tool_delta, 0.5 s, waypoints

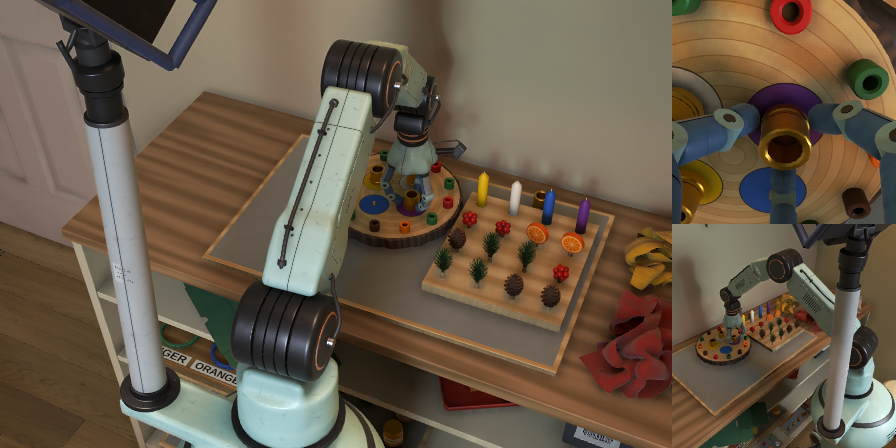R 103 1197 1367, 1 100 1, -49 1 -87, 36, tips 0 -26 146, 23 13 146, -23 13 146. Base. Camera 1258, -3 68 73, 100 4 0

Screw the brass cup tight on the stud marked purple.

R500500500500500512491t500506500i495497500m503499500
